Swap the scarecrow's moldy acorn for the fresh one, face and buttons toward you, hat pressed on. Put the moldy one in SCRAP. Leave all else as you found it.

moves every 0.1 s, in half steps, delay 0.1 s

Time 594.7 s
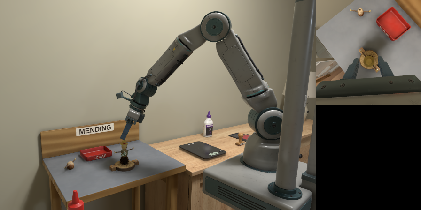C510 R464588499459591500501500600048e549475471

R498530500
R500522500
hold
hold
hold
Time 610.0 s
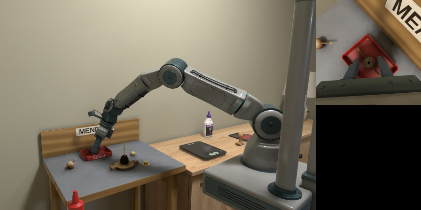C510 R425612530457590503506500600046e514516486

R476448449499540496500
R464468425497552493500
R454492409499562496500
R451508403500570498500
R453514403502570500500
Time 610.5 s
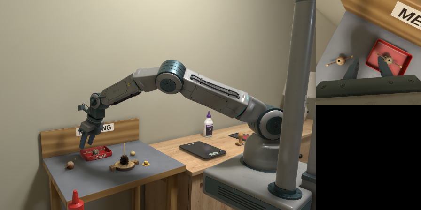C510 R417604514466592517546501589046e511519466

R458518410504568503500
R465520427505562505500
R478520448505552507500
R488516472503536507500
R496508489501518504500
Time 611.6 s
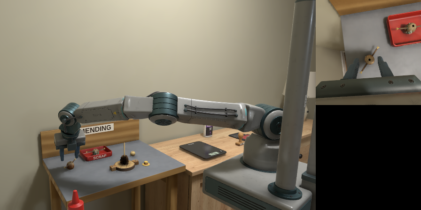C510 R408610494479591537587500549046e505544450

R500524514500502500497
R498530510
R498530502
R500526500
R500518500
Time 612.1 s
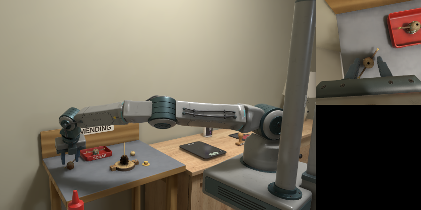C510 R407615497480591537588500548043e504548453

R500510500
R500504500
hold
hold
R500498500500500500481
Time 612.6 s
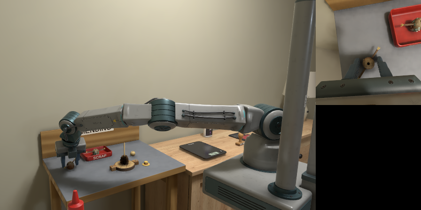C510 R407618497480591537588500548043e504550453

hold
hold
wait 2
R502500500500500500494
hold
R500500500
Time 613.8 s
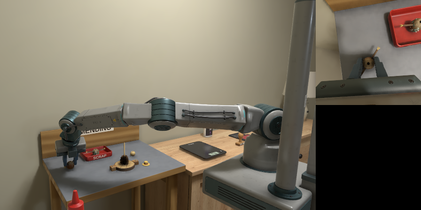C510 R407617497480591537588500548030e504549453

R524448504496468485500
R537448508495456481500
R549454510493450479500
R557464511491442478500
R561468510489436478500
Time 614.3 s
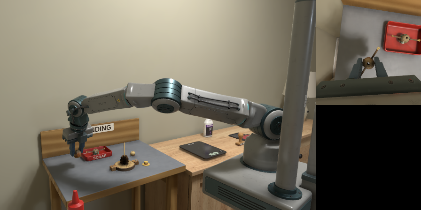C510 R416605498481595526566493575030e507533450

R563472512489428480500
R565474513487420482500
R565476511486414486500
R567478511485410490500
R567480509485408493500
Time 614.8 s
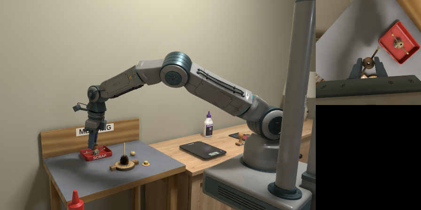C510 R432598500484599503502497600030e514512457

R567480511482408497500
R565480511481412503500
R567480511483416507500
R567480511484422510500
R567480511484430512500
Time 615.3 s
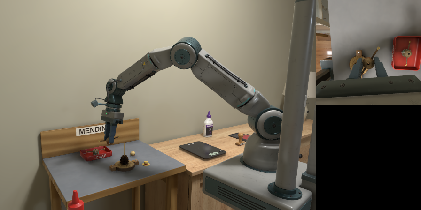C510 R449592502488597478431508572030e524498473

R567482511486438514500
R565484511486444514500
R555488509488450514500
R539496506490456513500
R522500504492474509500
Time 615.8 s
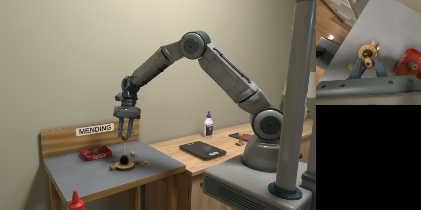C510 R464588504491592461404502528030e533490485

R508500501497490504500
hold
hold
R496500489
R491500478
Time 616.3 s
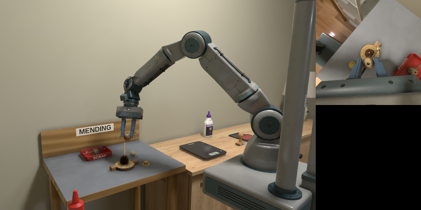C510 R466588504491591458402500520030e535489487

R489498470
R490498472
R493500481
R496504489
R499510496
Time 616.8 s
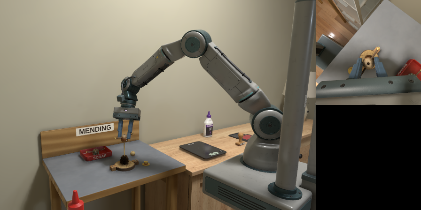C510 R464588498491591459402500520030e534489484

R500514498
R500514500
R500514500
hold
hold
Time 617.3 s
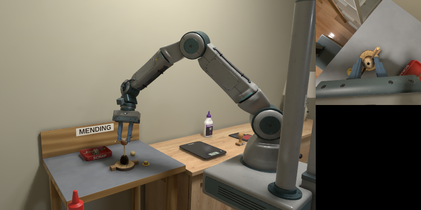C510 R464592498491591459402500520030e533490485

hold
R500512500
R500526500
R500538500
R498542500
R498540500
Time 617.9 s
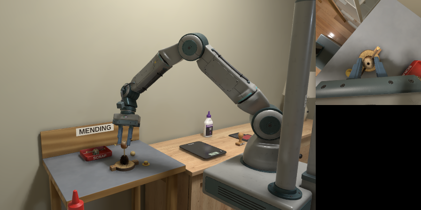C510 R464596498491591459402500520030e531492485

R498534500
R498526500
R498518500
R498512500
hold
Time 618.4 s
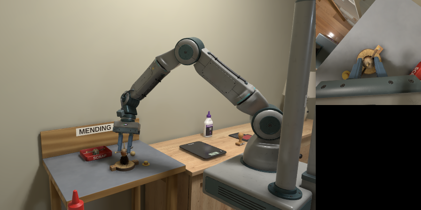C510 R464604498492591459402500520029e528496487

hold
R498504500500500500517
hold
hold
R500500500
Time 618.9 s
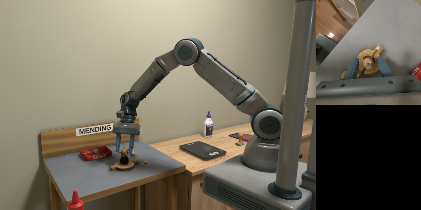C510 R464605498492591458402501520046e528496487

R502492500
R502484502
R502472500
R500464500
R502462512502510498500
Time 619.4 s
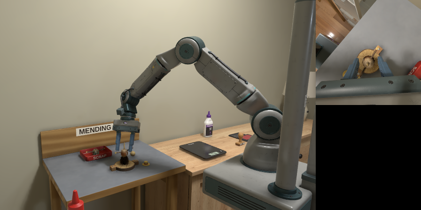C510 R464601498492591458402500520046e529495487

R506468535507528497500
R513482555509546493497
R514498565511560494500
R513512571511572494500
R513518571509582497500e503492484
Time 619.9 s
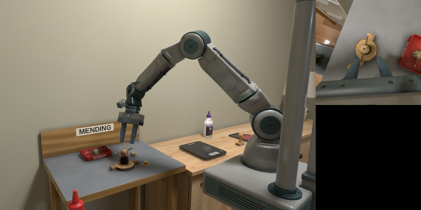C510 R466596509483594469415502553043e533490485

R513524571506586501500
R511530569505588505500
R508538562503584509500
R508546552500578512500
R506548539498568512500
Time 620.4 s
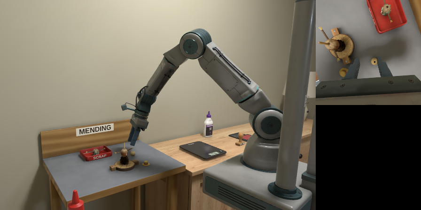C510 R469604527466594493476499597043e533489483

R502542523498556512500
R498528510498538510500
R499512504499518506500
R500502502
hold
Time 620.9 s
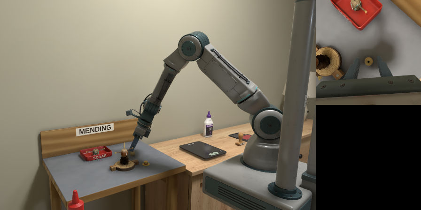C510 R470612531459591505512500599043e532491486

hold
hold
R500514500500504500497
R500528500500508500500
R500534500500508500500
R500528500
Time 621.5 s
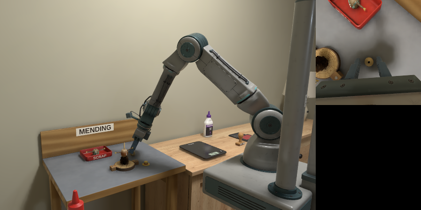C510 R469615531460591506515500599040e531492486

R500518500
R500508500
hold
hold
R500500500500500500478
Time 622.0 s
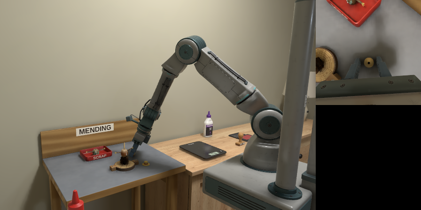C510 R470619531460591507516500599040e530494488

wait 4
R500498500500500500495
hold
hold
hold
R500488500
R500474498
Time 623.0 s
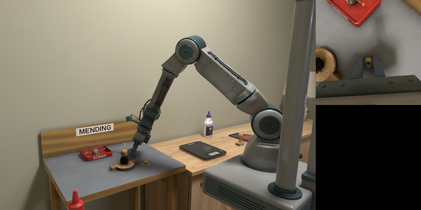C510 R469619531460591507516500599023e530494488

R500450490500498500500
R499434480500496500500
R495422459500494500500
R490420438500492500500
R486422423500490498500
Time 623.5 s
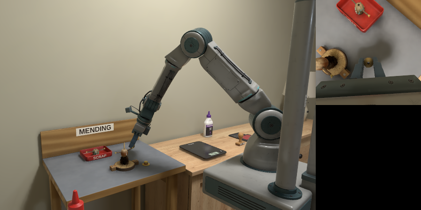C510 R469605527459591506514500599023e535487480

R487430417498488498500
R486440415498488500500
R485452419500490500500
R488474435500492500500
R491498454500494500500
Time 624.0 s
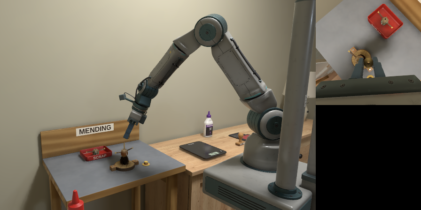C510 R465588506459591502504500600023e544478465

R495512479
R499514494
R500510500
hold
hold
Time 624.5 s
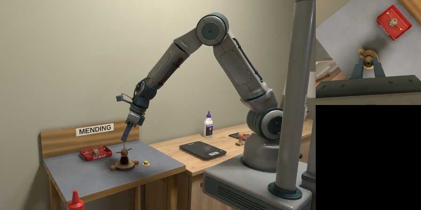C510 R464590500459591501501500600023e544478463

hold
R500502500
R500504500
R500510500
R500516500
R500528500
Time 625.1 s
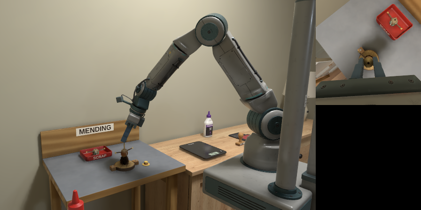C510 R464591500459591501502500600023e543479463

R500534500
R500532500
R500524500
R500512500
hold
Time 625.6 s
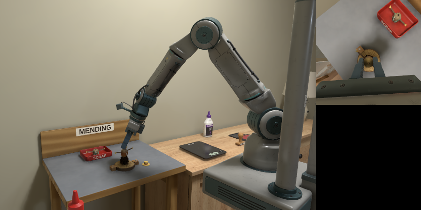C510 R464598500459591501502500600023e540481465

hold
R500500500500500500520
hold
hold
R500500500
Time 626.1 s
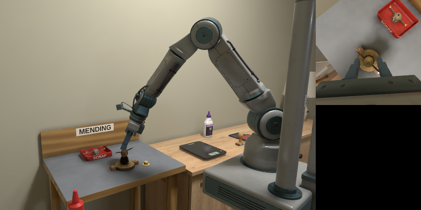C510 R464598500459591501502500600042e540481466

R500488500
R500468500
R515464505500500500497
R544482513
R570514519
R583546524
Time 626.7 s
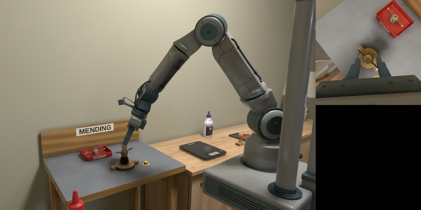C510 R467593501459591501501500600039e544478465

R579570523500500500497e507500566
R566582521e492516574
R544576515e480524562
R523560508500498500500e474526536
R508536501500498502500
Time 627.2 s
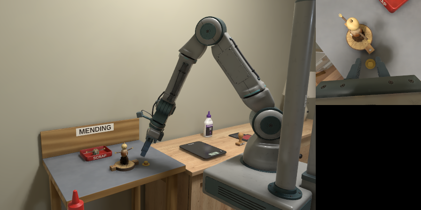C510 R485609506459591501502500600036e546479481

R500516498
hold
hold
hold
R501508504500500500492
R505516507
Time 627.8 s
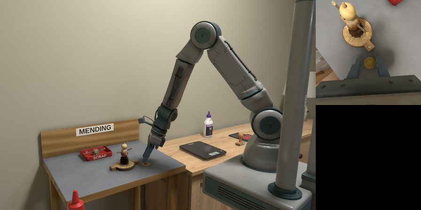C510 R486614506459591500501500600036e542482482

R503520505
R502518500
R500514498
hold
R500502500
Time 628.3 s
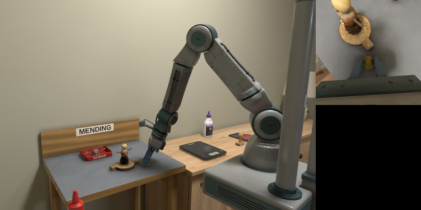C510 R487618507459591500501500600028e539484482

hold
R500500500500500500485
R500500500
hold
hold
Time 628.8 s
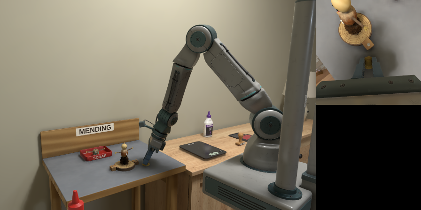C510 R487619507459591500501500600017e539485482

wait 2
R500490500
R500474500
R498452500
R494432499
R483416495e544462456
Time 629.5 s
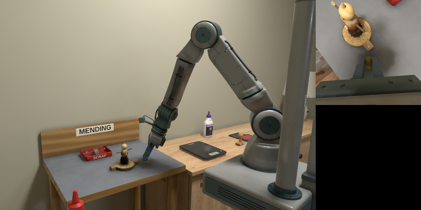C510 R486612506459591500501500600017e543481483

R469410489500500498500
R451416480
R436426481
R428440480
R427456478
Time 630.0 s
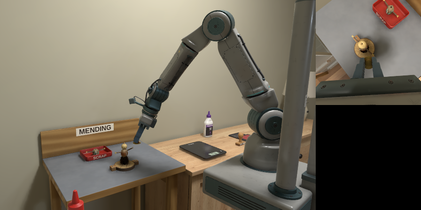C510 R474591503459591500501500600017e550474469

R442482482
R461504490
R483514495
R494516497
R500510500
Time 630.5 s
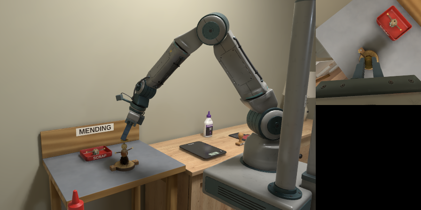C510 R464589500459591500501500600017e545478463

hold
hold
hold
R500502500
R500504500
R500510500
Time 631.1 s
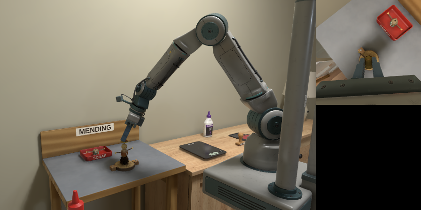C510 R463590500459591500501500600017e544478464

R500516498
R500520498
R500520500
R500516500
R500514500
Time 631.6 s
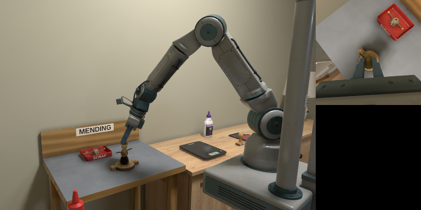C510 R463593500458591500501500600017e543479465

R500506500
R500498500
R500496500
hold
hold
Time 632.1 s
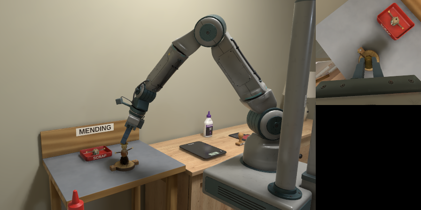C510 R463593500459591500501500600017e543479465

R500496500500500500527
hold
hold
hold
R502492500
R502478500
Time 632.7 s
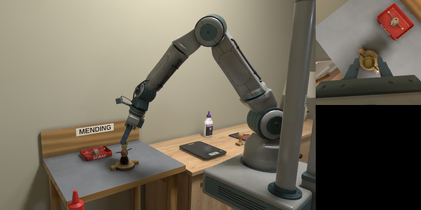C510 R463592500459591500501500600044e543479464

R504458499500500500505
R511440496
R532432493500502500505
R563440486
R580452481500500500504
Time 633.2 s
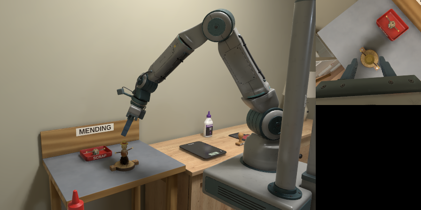C510 R466581499459591500501500600055e551474462

R582462479
R568472483
R549482488
R527492494
R511498498
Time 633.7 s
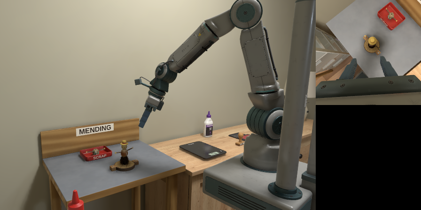C510 R484571494459591501501500600059e572465462

hold
hold
hold
hold
hold
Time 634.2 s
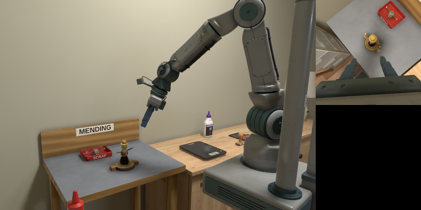C510 R485571494459591501501500600059e573465462

hold
hold
hold
hold
hold
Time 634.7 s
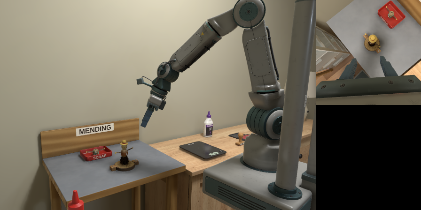C510 R485571494459591501501500600059e573465462

done
